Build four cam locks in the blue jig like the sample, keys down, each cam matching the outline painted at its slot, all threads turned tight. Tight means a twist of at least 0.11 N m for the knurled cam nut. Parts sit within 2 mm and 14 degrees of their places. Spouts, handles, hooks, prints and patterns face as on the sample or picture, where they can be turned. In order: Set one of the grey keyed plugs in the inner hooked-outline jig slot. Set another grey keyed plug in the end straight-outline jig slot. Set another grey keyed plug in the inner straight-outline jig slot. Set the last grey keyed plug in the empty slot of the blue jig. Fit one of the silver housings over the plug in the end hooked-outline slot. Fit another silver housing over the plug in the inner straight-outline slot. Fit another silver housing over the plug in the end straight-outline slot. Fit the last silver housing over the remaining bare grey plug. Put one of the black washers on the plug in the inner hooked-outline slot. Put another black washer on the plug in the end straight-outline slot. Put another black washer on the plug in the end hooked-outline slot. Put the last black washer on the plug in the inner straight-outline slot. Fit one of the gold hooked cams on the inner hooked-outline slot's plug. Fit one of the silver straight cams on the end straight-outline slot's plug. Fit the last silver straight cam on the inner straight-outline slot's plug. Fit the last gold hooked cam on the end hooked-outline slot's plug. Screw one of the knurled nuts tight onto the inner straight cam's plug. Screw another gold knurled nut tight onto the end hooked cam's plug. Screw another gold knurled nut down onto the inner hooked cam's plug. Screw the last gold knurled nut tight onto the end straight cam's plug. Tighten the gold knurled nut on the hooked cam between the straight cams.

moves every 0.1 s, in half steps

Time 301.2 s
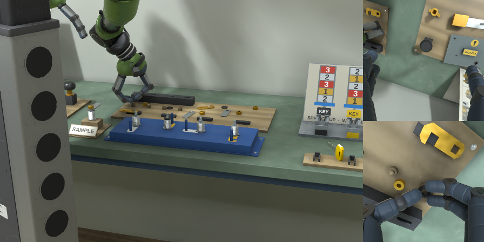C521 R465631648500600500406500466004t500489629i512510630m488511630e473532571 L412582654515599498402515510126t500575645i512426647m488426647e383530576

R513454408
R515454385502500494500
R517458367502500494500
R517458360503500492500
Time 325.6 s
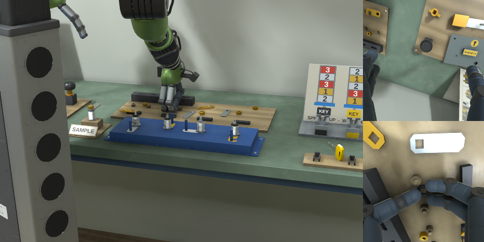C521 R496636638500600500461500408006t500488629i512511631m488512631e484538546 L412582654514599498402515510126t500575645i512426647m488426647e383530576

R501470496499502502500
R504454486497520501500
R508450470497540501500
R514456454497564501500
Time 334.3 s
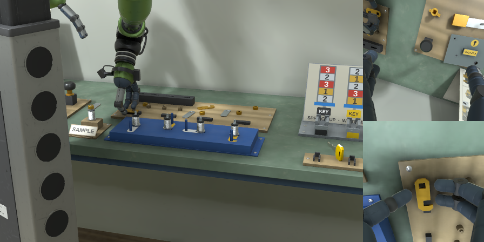C521 R462635632501600505526495597029t500476629i512522630m488523630e478531575 L412582654515599498402515510126t500575645i512426647m488426647e382530576

hold
R501504498
R499502497
Rt500504500i500496500m500496500
Ri500495500m500495500
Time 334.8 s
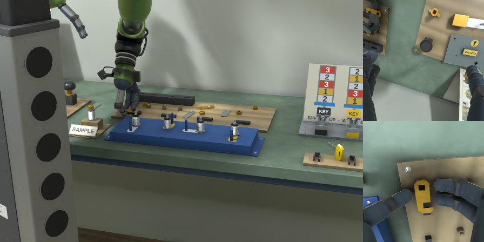C521 R462635632501600505526495597029t500476629i512522630m488523630e478530576 L412582654515599498402515510126t500575645i512426647m488426647e383530576

Rt500504500
Rt500504500i500495500m500495500
Rt500504500i500495500m500495500
Rt500504500i500495500m500495500
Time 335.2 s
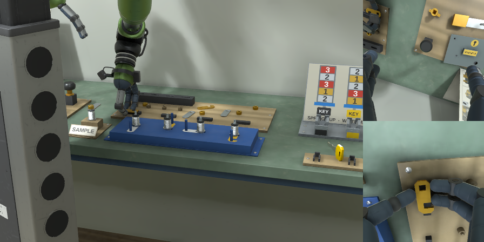C521 R462635632501600505526495597017t500482629i512516630m488516630e477530576 L412582654515599498402515510126t500575645i512426647m488426647e383530576

Rt500499501i500500501m500498500
Rt500502499i500499499m500499499
Rt500504498i500497498m500497498
Rt500507496i500495497m500496497
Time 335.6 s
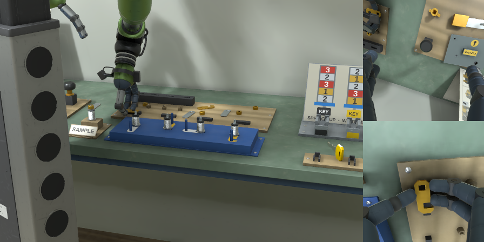C521 R462635632501600505526495597016t500482629i512516631m488516631e478530576 L412582654515599498402515510126t500575645i512426647m488426647e383530576

Rt500506497
Rt500506497i500495498m500495498
hold
hold
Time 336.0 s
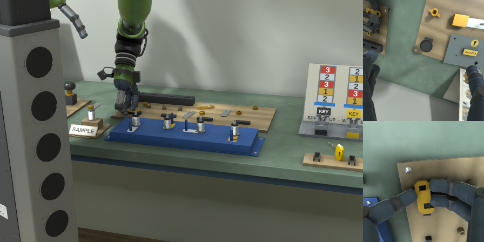C521 R462636632501600505526495597014t500484628i512515630m488515630e477530576 L412582654515599498402515510126t500575645i512426647m488426647e383530576

R499484497
R503470495502496501500
R514458478502480501500
R529452460500460500500
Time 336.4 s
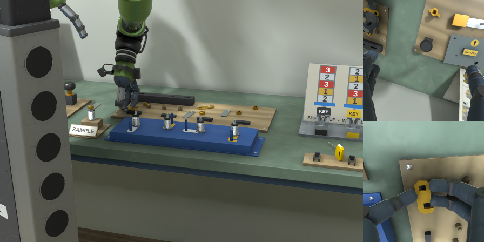C521 R463632632501600505523495597014t500484628i512515630m488515630e478532572 L412582654515599498402515510126t500575645i512426647m488426647e383530576

R547454437501438498500
R558458424501422498500
R565464414501412498500
R567466410498408499500
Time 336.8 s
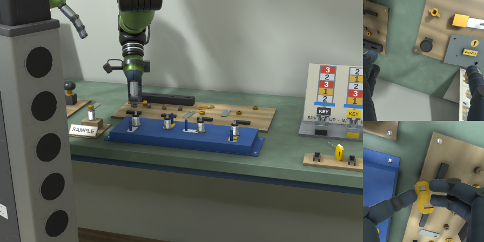C521 R470626622499600506487494599014t500484628i512515630m488515630e481536557 L412582654515599498402515510126t500575645i512426647m488426647e383530576

R568468409498406499500
R568468409498406499500
R568468409499406497500
R568468409499406497500
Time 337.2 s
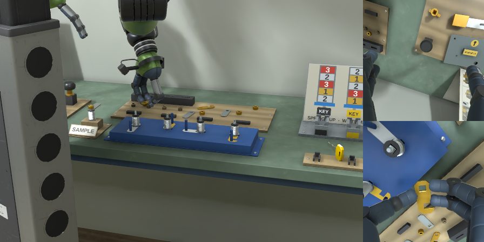C521 R481621608496600505441494580014t500484628i512515630m488515630e484538538 L412582654515599498402515510126t500575645i512426647m488426647e383530576

R568470409499406497500
R566476412499408497500
R554496426499424497500
R539516445499444497500
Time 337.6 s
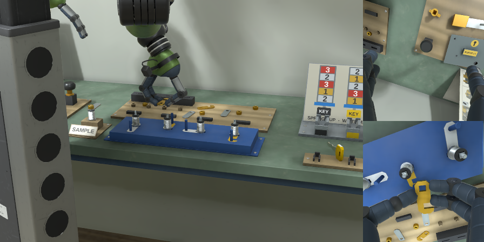C521 R491617595495600503410494544014t500484628i512515630m488515630e485536519 L412582654515599498402515510126t500575645i512426647m488426647e383530576

R524522468498466499500
hold
R503508495
R500502500501498498500
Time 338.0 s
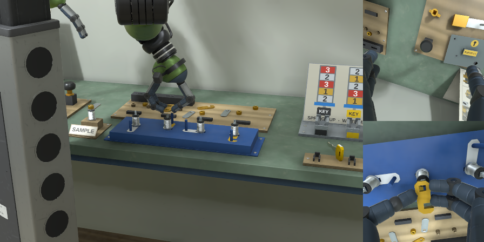C521 R494620591495600501405495530014t500484628i512515630m488515630e485535515 L412582654514599499402515510126t500575645i512426647m488426647e383530576

hold
R498500499
hold
hold
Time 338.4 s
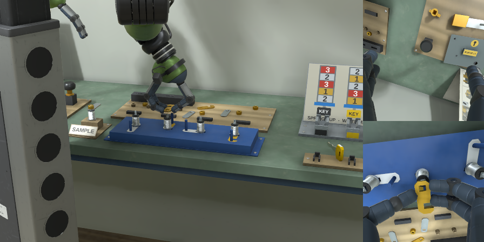C521 R494620591495600502405495530014t500484628i512515630m488515630e485535514 L412582654514599498402515510126t500575645i512426647m488426647e383530576

R499504502
R498510503501502503500
R498514503
R499514502
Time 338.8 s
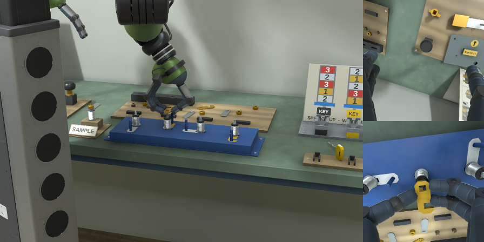C521 R494621591495600502405495530014t500484628i512515630m488515630e485535515 L412582654514599499402515510126t500575645i512426647m488426647e383530576

R500516500500500500500
R500516500
R500514500
R500512500
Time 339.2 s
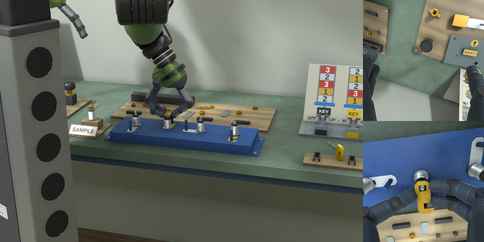C521 R494624592495600502405494531014t500484628i512515630m488515630e485535516 L412582654514599499402515510126t500575645i512426647m488426647e383530576

R499510497
R498508499
hold
hold
